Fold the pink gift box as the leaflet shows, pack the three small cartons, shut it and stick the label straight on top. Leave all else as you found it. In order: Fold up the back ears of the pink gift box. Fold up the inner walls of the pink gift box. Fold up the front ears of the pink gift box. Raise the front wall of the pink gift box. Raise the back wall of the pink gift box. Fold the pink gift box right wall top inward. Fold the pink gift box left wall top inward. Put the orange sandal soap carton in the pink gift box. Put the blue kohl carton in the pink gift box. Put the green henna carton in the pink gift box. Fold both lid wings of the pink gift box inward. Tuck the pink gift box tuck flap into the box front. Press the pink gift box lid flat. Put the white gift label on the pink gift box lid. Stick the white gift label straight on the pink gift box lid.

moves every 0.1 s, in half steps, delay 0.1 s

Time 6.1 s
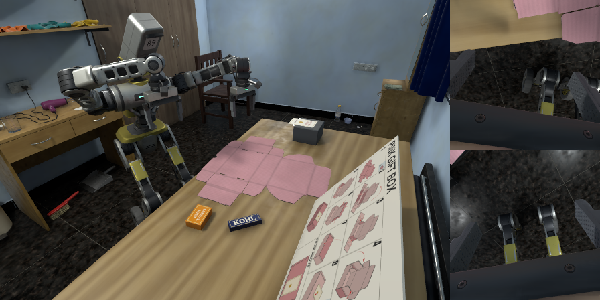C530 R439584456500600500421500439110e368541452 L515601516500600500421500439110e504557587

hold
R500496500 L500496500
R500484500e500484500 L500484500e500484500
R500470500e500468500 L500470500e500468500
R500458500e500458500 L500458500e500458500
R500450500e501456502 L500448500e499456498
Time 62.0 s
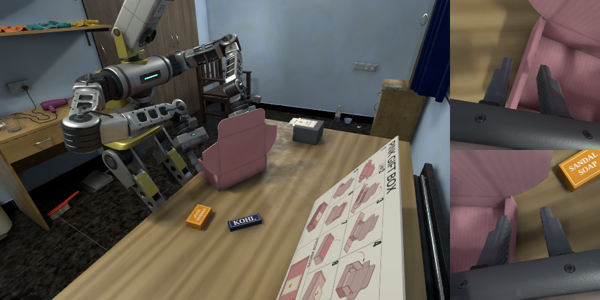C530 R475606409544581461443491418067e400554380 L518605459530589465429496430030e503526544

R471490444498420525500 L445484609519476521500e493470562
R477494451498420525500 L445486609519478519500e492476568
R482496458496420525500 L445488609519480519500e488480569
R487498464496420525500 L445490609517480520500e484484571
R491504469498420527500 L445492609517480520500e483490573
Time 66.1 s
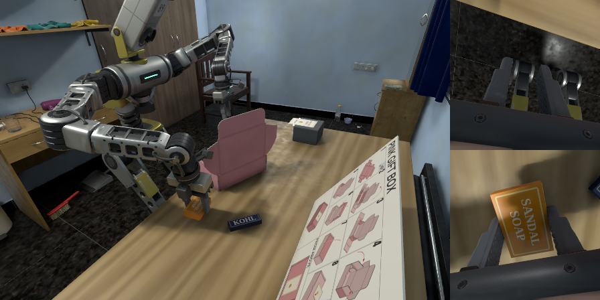C530 R472617378506599514592500461050e399552379 L495600504508600496455500411030e497519573

R500470500
R500490500
hold
hold
hold
R477500511500524500500
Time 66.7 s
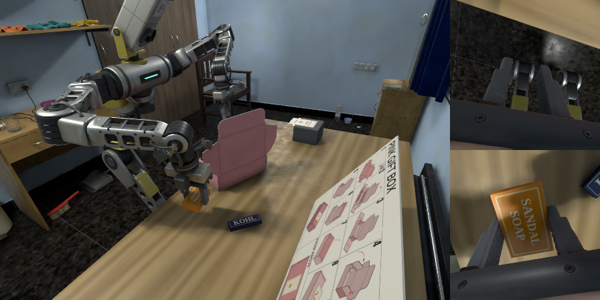C530 R472611378506599514592500461050e398549379 L495600504508600496455500411030e497519573

R455500525500550500500
R445494538500570498500
R447488552502580500500
R455480567502584500500
R467476576502584502500e467488499
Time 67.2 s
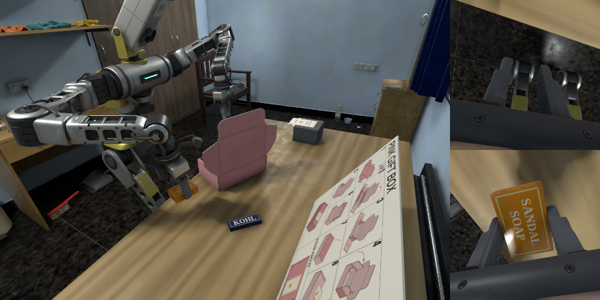C530 R460609390514599507551499414050e380548377 L495600504508600496455500411030e497519573

R482472586502584502500e498484502
R497470591502586502500
R514472595500584500500
R532474594500582500500
R556482591502582500500
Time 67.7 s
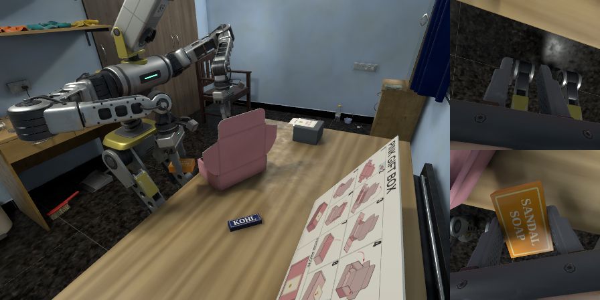C530 R459602412515599496483499401050e386545378 L495600504508600496455500411030e497519573

R576490588502582500500e639482536
R592504575502574500500
R602520558500566500500
R596542534500552500500
R585562512500538498500
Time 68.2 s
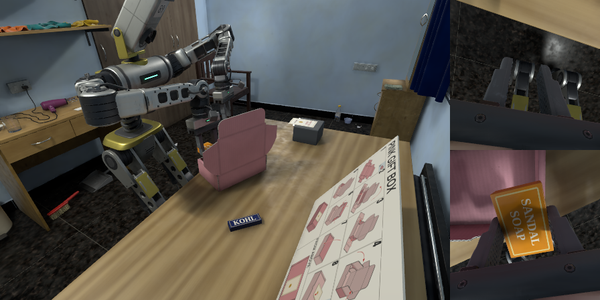C530 R484605432508599487422499437050e426544392 L495600505508600496455500411030e497519573

R554584496502522498500
R521598491e512548512
R503584491e503538506
R499556496e500522502
R500534498
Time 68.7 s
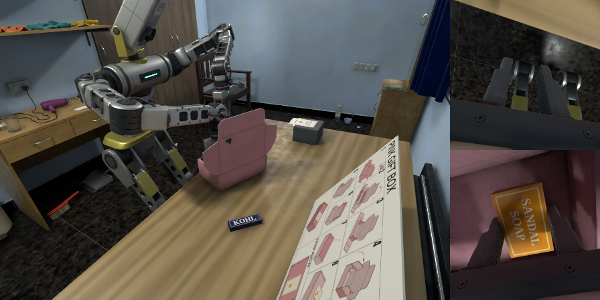C530 R492625431508599487417500445050e431553396 L495600504508600496455500411030e498518573

R500520498500500500512
R500512498
hold
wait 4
R498498500
hold
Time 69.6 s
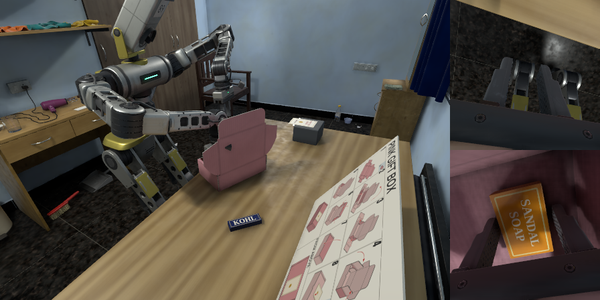C530 R492629431508599487417500445062e431556397 L495600504508600496455500411030e497519574

hold
hold
R498472502
R497442507
R493410509
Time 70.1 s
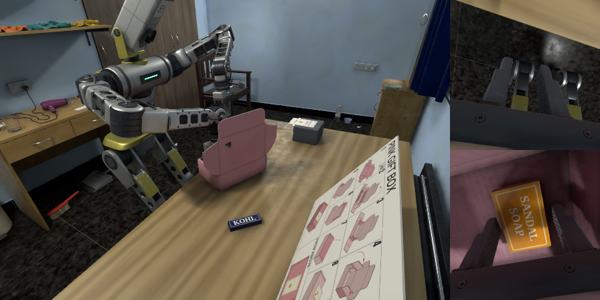C530 R491624432508599487417500445062e431555396 L495600504508600496455500411030e497519573

R484390504500498500500
R465388485500492498500e464438473
R446396466498484498497
R439400455498480498500
R442402448500478498500
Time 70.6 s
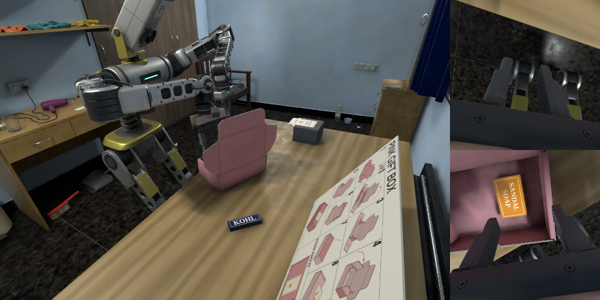C530 R482596428511599487422501438059e423541390 L495600504508600496455500411030e497519574

R448404439500474498497
R455406430498472498500
R468414418498466498500
R482426406497460496500
R508454394497456494500e452498489
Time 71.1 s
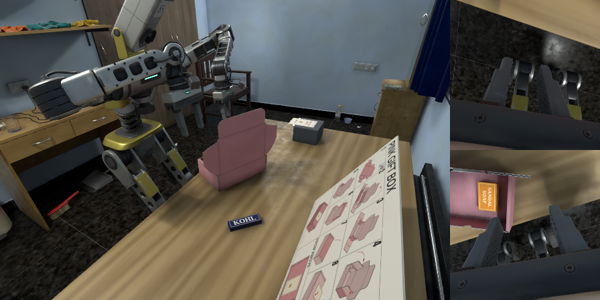C530 R471571409518598490442502419056e401534381 L495600505508600496455500411030e497519574

R532484388497452494500e475504494
R553518395497452494500
R567548407497452494500
R574570424495456495500
R572586439495460495500
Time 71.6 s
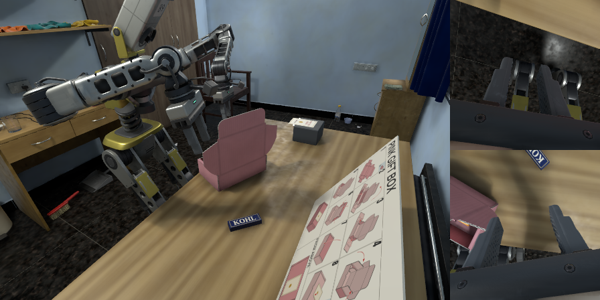C530 R482573381525597499482503402056e397537380 L495600504508600496455500411030e497519573

R570598453497462492500
R567606464497462494500
R561612475497464494500e560546521
R551612486497466494500e554546524
R536592495497474494500e541542520
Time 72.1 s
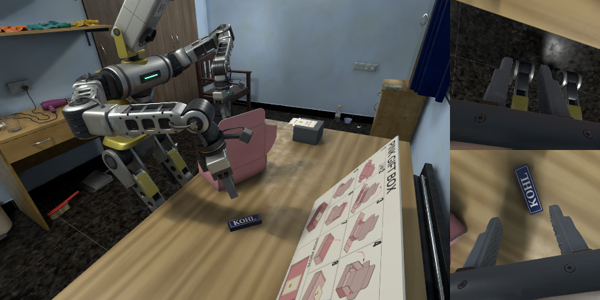C530 R501602370529595508520502402056e415550385 L495600504508600496455500411030e497519573

R523566503497482496500e522528515
R511536504e515518508
Re507506503
hold
hold
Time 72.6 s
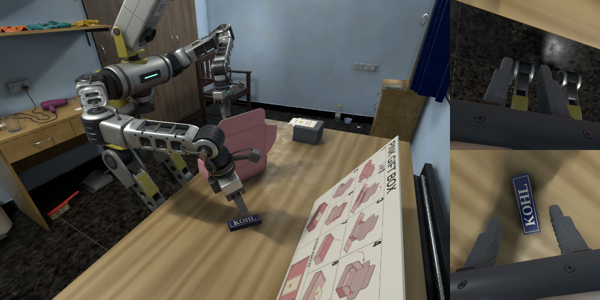C530 R504611370530595509527500404056e418554387 L495600504508600496455500411030e497519573

hold
hold
R503522504500500500497
R503546506500500500496
R505564505500500500497
R505570503
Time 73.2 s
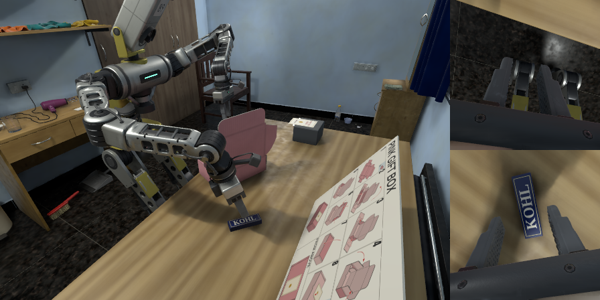C530 R504616371530595509527500404052e419557388 L495600504508600496455500411030e497519573

R505556503500500500497
R502536502
R502516500498502500497
hold
R500498500500500500497
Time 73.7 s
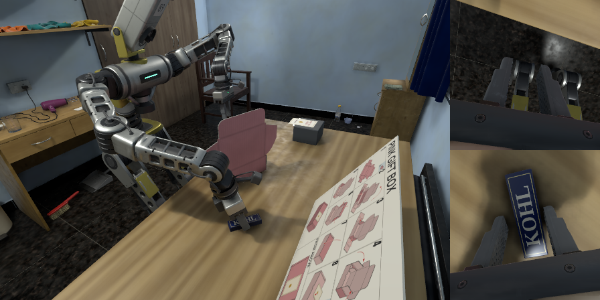C530 R505629372530595508527500404044e422563391 L495600504508600496455500411030e497519573

hold
R500500500500500500497
hold
R500500500500500500497
hold
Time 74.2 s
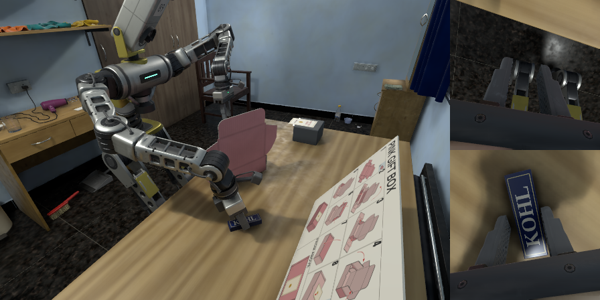C530 R505628372530595508527500404038e422563391 L495600504508600496455500411030e497519573

R500500500500500500497
hold
R500500500500500500497
hold
R500500500500500500497
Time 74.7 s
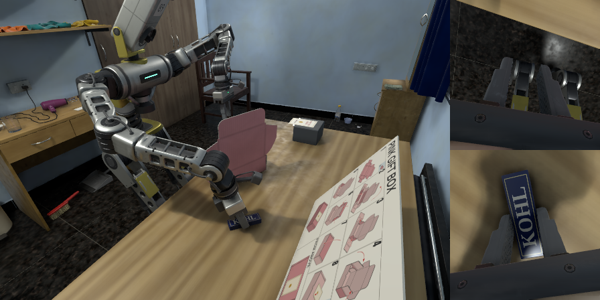C530 R505628372530595508527500404028e422563391 L495600504508600496455500411030e497519573

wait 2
R500498500
R500486500
R500470500
R500450500e494472489
R500434500e490464487
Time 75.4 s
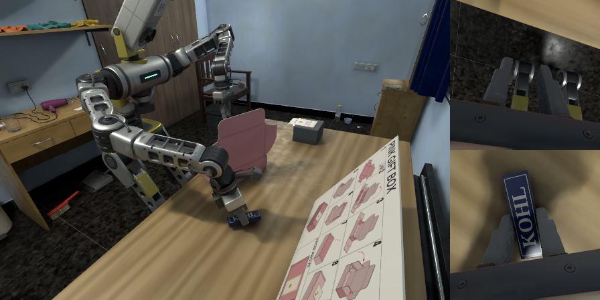C530 R505622372530595508527500404027e421559389 L495600504508600496455500411030e497519573

R500434500e493470491
R500446500e495474495
R500470500
hold
hold
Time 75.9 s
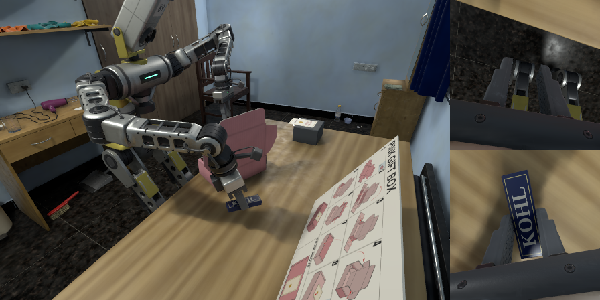C530 R505611372530595508527500404027e419554388 L495600504508600496455500411030e497519573

hold
R473478492
R443452484500504500500
R421432483500508498500
R412426491502508500500
R407422500502510500500
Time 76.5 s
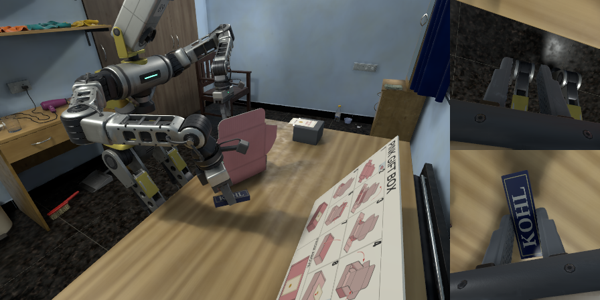C530 R495602369531595507524499403027e407550382 L495600504508600496455500411030e497519573

R407420512500514500500
R409422526500516502500
R413424541502520502500e421474498
R420430562502524502500
R429438579500528502500
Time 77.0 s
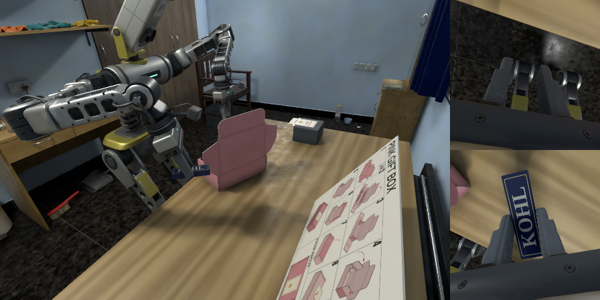C530 R470581374532595503510500401027e382543378 L495600504508600496455500411030e497519573

R447452595500534502500
R466468608502540500500
R487490617502544500500
R508510620502546502500
R531532613502548502500e602474503
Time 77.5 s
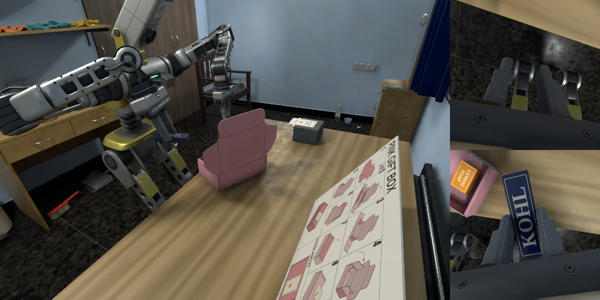C530 R457570400531595492477500403027e377540378 L495600504508600496455500411030e497520574

R547550600500548500500
R561564584500546500500
R569574571502544500500
R575578556502542500500
R577582545502540500500
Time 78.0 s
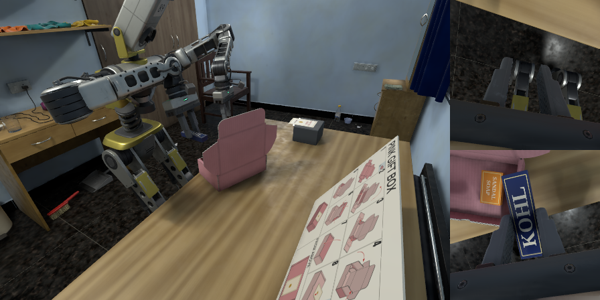C530 R470585426524595480438499422027e409538383 L495600504508600496455500411030e497519573

R582586534502538498500e588534550
R578590523502534498500e574540550
R555596504500520498500e546546536
R530598487500508498500e514548512
R512576484
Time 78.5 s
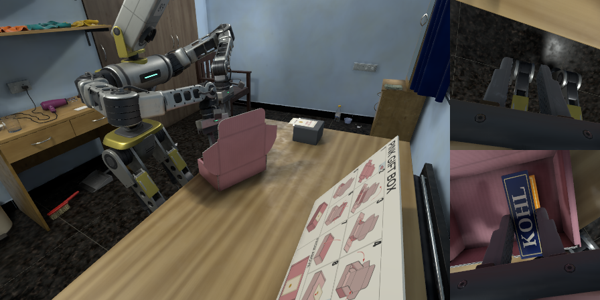C530 R490609434517595473417499444027e431548396 L495600505508600496455500411030e497519573

R505548491
R501530496
R500522498500500500513
R500510498
hold
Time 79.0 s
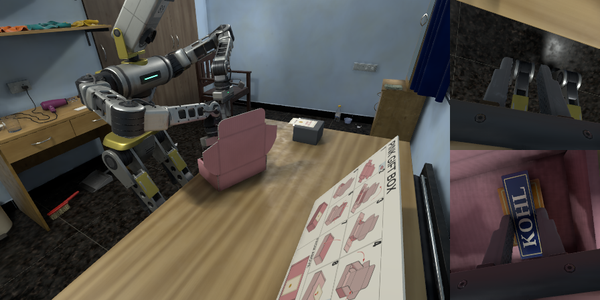C530 R491622432518595473416500445039e431555397 L495600504508600496455500411030e497520574

hold
hold
R500500500
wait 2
R498474502 L495492521
R495446505502498502500 L490484542e488520556
R481420507505486505500 L485488549
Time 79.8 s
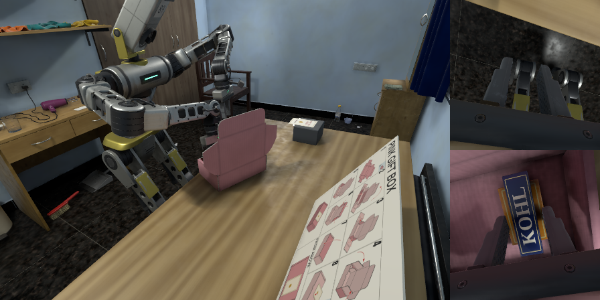C530 R491617432517595474417500444040e431552396 L494598509508600496455500411030e496521579

R460412506507472509500 L484496541
R437432495515452516500 L489500524
R423464487519438521500e426482452
R444490488517446520500e447492469 L500500500
R473502496512462514500
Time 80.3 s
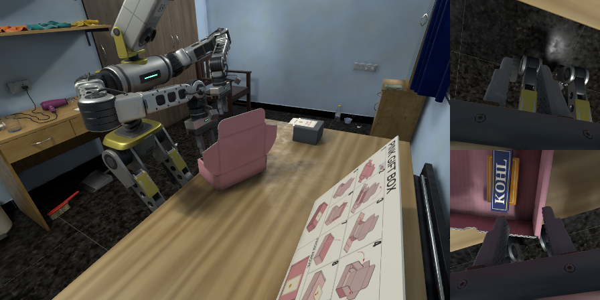C530 R477602431512599491444499417040e419546388 L492598515508600496455500411030e493523586

R492506501505480509500
hold
hold
R500500498500500500500
hold
R500500500
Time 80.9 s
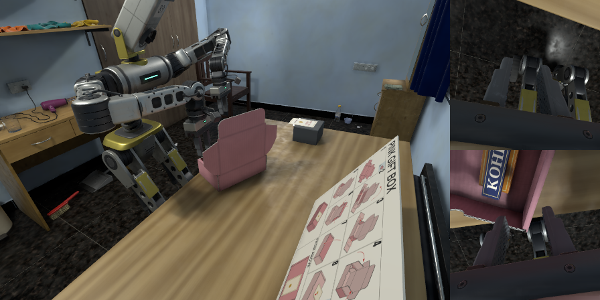C530 R475603431508600496455499411040e416546386 L492598515508600496455500411030e493524586

hold
hold
hold
L500500502
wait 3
B500500497
B500500489
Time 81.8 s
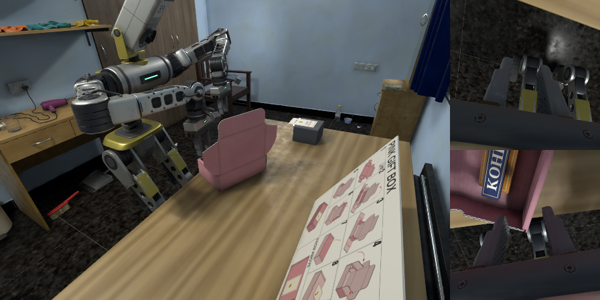C530 R475603431508600496455500411040e416546386 L492598515508600496455500411030e493524586

B500500477
L500498498 B500500465
R498500498 B500500454
L500500498 B500500445
B500500437
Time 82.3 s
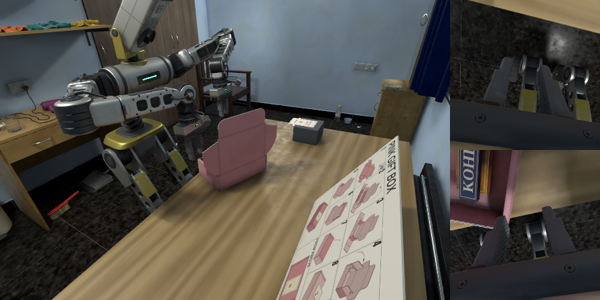C530 R465603422507600495444499417040e398546384 L492598503507600495444500417030e504524571

B500500431
R499500498 B500500426
B500500423
L499500498 B500500423
B500500425
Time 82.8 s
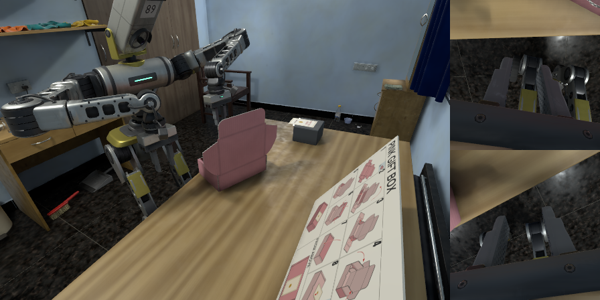C530 R442603407506600493426500433040e371546387 L488598479506600494426500433030e515524545

L500500500 B500500429
B500500434
B500500441
R501500501 B500500449
L501500501 B500500460
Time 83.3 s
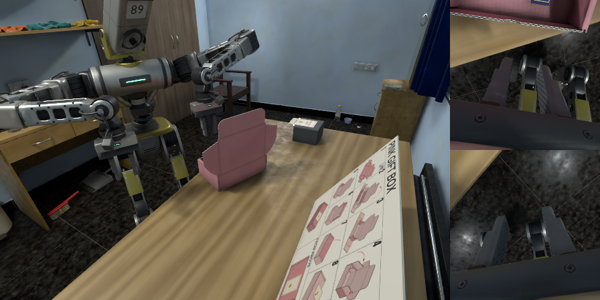C530 R414603399504600492411500454040e340546397 L478598456504600493411500454030e521524513

B500500471
B500500483
R503500500 L502500501 B501500493
B503500494
B507500486
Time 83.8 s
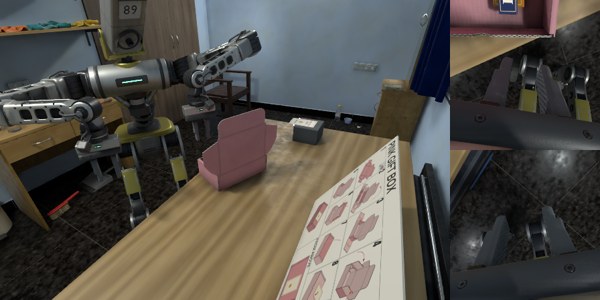C530 R404603397503600492407500463040e330546403 L473598448503600492407500463030e521524500

B513500475
B518499465
R498502499 L500500497 B522499456
B526499448
L498500499 B529499441
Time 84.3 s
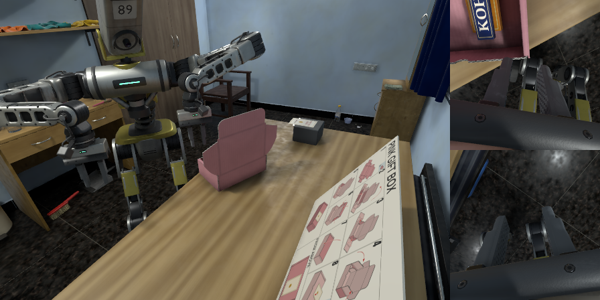C530 R395603390502600491404499473040e322546403 L469598434502600492404500473030e522524481

B532498435
R498500499 B535497430
B537497426
B539497423
B540497420
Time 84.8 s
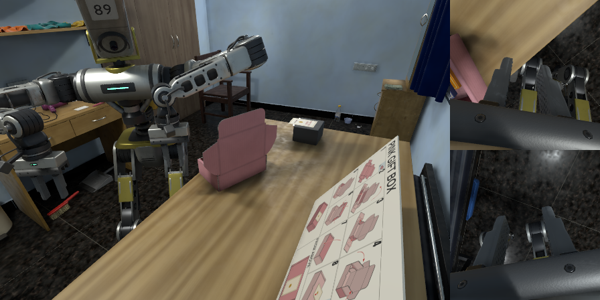C530 R370603377500600491400500498040e303546407 L452598400500600492400500498030e516524432

L498500499 B540497420
B540497420
R500500502 B539497422
B537498425
B535498429
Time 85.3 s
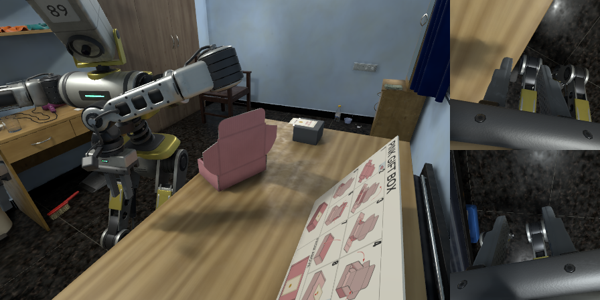C530 R337603369497600492404500528040e282546419 L422598367498600492404500528030e492524378

B533498433
B530498439
R500500500 B527499447
L502500502 B523499455
B518499463
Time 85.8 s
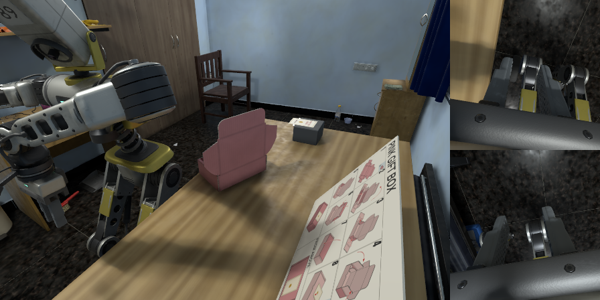C530 R310603371495600493414500551040e268546432 L392598348496600493414500551030e463524342

B514499472
R502498499 B509500482
L502500499 B504500491
B498500498
L503498501 B490500501
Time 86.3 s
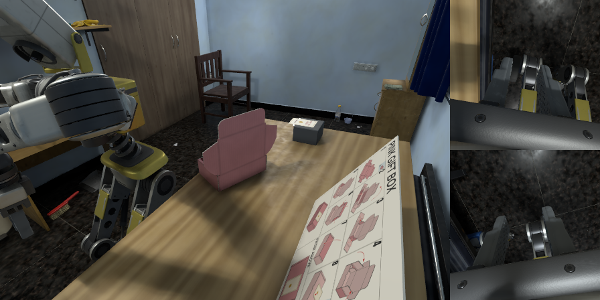C530 R299603373495600493419500559040e264546438 L379598342495600493419500559030e449524330

B480500502
B471500503
B462500504
B455500504
B448500504
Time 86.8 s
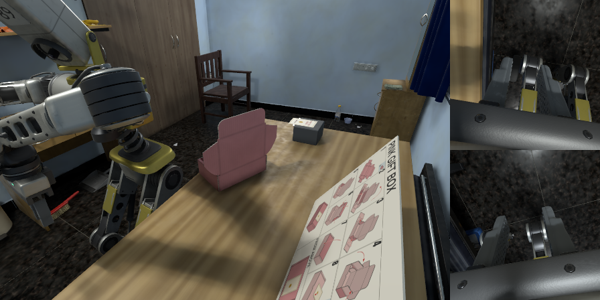C530 R309603384495600493418500558040e274546450 L389598354495600493418500558030e461524345

B442500505
B437500506
B434500506
L500500500 B432500506
B432499506
